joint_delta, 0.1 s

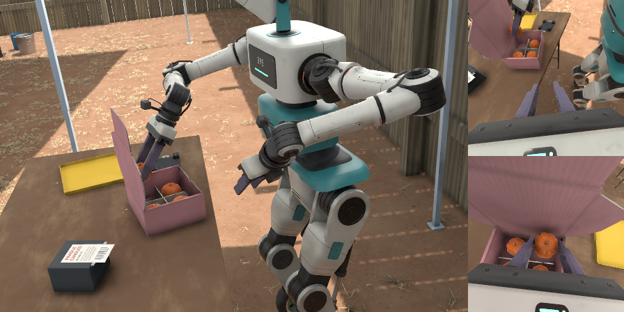R joints 73 23 -80 107 -139 88 75, 547 -41 929, 59 5 -81, 8 -100 0, 60. L joints 54 106 -67 125 -45 55 -74, 324 286 974, 18 -67 -72, -97 -26 0, 39. Torso joints 367. Base. Camera 706 1440 1633, -27 -86 -42, -94 34 -9

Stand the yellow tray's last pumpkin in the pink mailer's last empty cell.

R494501497499494495501494 B500500500
